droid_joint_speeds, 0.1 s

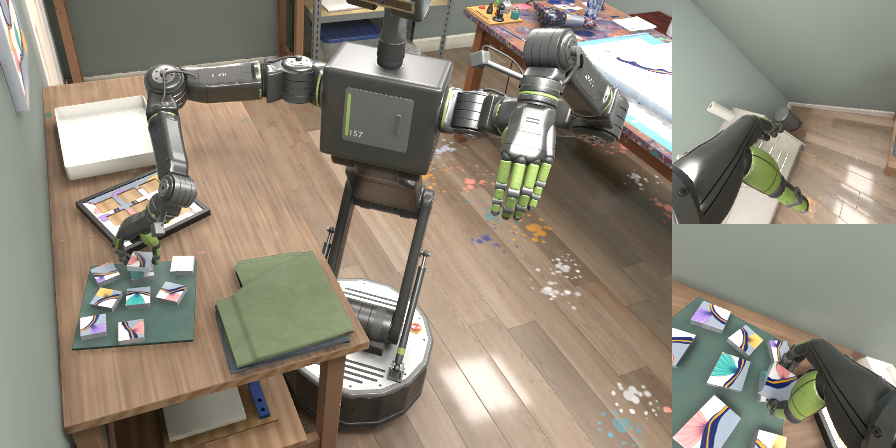R joints 91 63 -110 99 -127 87 -62, 481 -443 870, 1 1 -100, 25 -97 0, 49, tips 15 15 124, 24 78 125, 6 79 125, -10 42 58, -22 41 53. L joints 129 50 -84 82 90 -98 32, 498 298 1295, 0 0 -100, -100 0 0, 96, tips 15 12 123, 21 -106 124, 4 -106 125, -13 -107 122, -28 -104 102. Torso joints 407. Base. Camera 1339 241 1871, -74 -19 -65, -30 95 6

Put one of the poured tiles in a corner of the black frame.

[0.06, 1.09, -0.08, 0.48, -0.46, -0.73, -1.07, 0.65, 0.000, 0.010, 0.000, 0.000, 0.000, 0.000, 0.000, 0.000, 0.000, 0.002, -0.003, -0.009, 0.000, 0.000, 0.000, 0.00, 0.00, 0.00, -0.01, 0.00, 0.00, 0.00, 0.00, 0.000, 0.000, 0.000, 0.000, 0.000, 0.000, 0.000, 0.000, 0.000, 0.000, 0.000, 0.000, 0.000, 0.000, 0.000, 0.000, 0.000, 0.000, 0.00]
